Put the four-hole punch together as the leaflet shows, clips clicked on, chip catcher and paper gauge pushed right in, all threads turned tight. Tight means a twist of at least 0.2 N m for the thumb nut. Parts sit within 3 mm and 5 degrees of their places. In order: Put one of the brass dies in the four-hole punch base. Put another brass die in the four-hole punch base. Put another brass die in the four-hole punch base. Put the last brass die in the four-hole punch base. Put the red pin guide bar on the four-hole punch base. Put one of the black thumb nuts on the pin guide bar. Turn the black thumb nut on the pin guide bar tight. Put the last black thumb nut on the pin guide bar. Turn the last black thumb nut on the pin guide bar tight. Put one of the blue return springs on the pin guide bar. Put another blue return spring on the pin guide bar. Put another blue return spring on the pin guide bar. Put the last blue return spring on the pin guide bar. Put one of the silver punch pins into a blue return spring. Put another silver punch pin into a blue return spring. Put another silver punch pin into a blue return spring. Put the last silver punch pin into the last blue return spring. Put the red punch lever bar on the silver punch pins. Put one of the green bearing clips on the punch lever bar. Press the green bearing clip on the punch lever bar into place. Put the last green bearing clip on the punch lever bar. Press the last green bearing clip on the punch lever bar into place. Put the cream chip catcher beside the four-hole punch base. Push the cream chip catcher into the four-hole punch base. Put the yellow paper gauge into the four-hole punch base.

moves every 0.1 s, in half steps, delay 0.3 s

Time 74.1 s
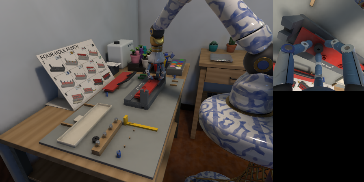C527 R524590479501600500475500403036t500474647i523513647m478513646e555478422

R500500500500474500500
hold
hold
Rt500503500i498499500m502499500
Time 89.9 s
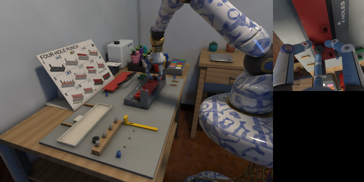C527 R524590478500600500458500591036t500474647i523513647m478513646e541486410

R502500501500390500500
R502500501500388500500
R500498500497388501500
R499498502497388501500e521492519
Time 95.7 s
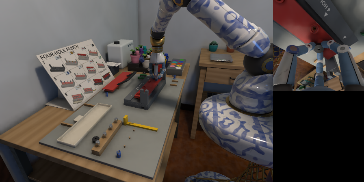C527 R524591478500600499518501598018t500484646i517507646m489512645e537488409

R497498498500526500500i467486477m523474478
R498498499500528500500
R498498499500528500500
R498498499500528500500i466486477m522473478
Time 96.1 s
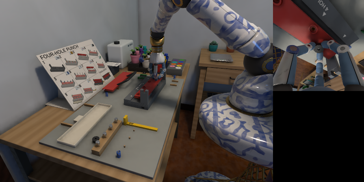C527 R524591478501600500526500597018t500484646i517507646m488511645e537489408

R498498499500530500500
R497498498500530500500
R497498498501530498500t501525485i466487477m522472478
R498498499501530498500
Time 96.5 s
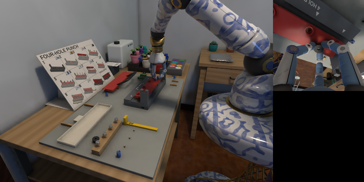C527 R524591478500600500545500589018t500483646i517507646m488511645e536490408

R498496499500522500500t501525484i466488477m521471477
hold
R498498499500504500500
Rt501525485i465489478m521470477
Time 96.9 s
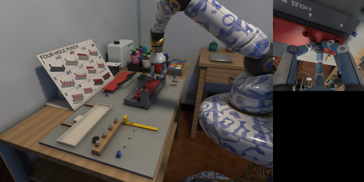C527 R524591478501600500562500578018t500483646i517507646m488512646e534491406

hold
R498496499500506500500t501525485i465490478m520469477e496506495
R498496499500516500500t501525484i465490477m520469476
R498498499500524500500t501525484i465491477m520468476
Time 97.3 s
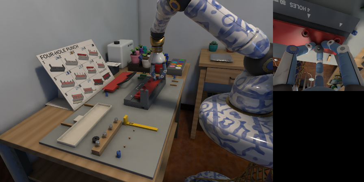C527 R524591478500600500564500576018t500483646i517507646m488511646e534491406

R497498501500528500500t501525485
R497496501500528500500t501526485i466490478
R498496499500528500500t501526485m520468476
R498498499500528500500t501526485
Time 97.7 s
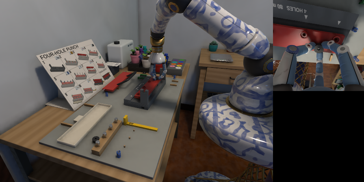C527 R524591478500600500573500568018t500483646i516508646m488511645e533492406

R497498501500528500500t502526484m520467476
R498498503500522500500t501525485i464488476m523480480
Rt500522487i468483477m523504489
Rt500516491i477480480
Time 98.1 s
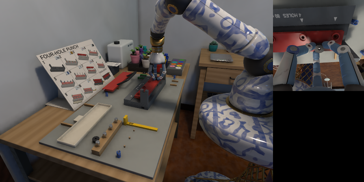C527 R522590478500600500586500551014t500487644i513512646m490488638e532494405

R505496491i482479481m522505490
Rt500505498i482479482m521502490
R505498491499506497500t500506497i482479481m522501488
R505498491499518497500t500507497i481478481m523500487
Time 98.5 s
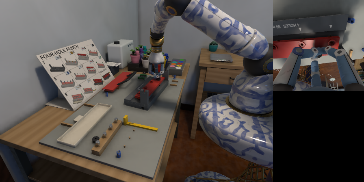C527 R523591480500600500588500547001t500504636i500510642m494490637e532495405

R505500491498528499500t500509495i479477479m525500484
R505500491498530499500t500510494i478476478m526499483
R506502490498524499500t500511494i477476478m527498483
R504502489i477477477
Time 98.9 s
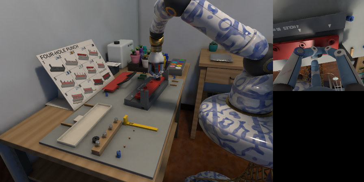C527 R523590480500600500592500539002t500504638i500511643m494490640e531495405

Ri477477477
R502504488498500499500t500511491i477477476m526498482
Rt500512491
R502504488498506499500i476477476e493506492
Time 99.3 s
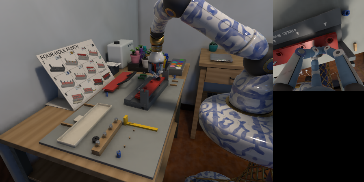C527 R523590480500600500597500526001t500504640i500510644m495489640e531496405

R502504488498518499500
R502504488498528499500
R502504488498530499500
R501504487498524499500
hold
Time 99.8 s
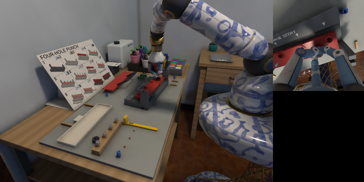C527 R523590480500600501598500517001t500504640i500509644m495489640e530497404

hold
hold
R502504485498512499500
R501504487498526499500
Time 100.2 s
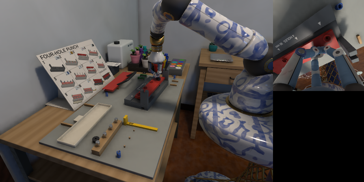C527 R523590480500600501600500504001t500504640i500509644m495489640e529498403

R499504486496532500500
R499504486497530501500i475477475
R500504484498518499500m526498482
hold
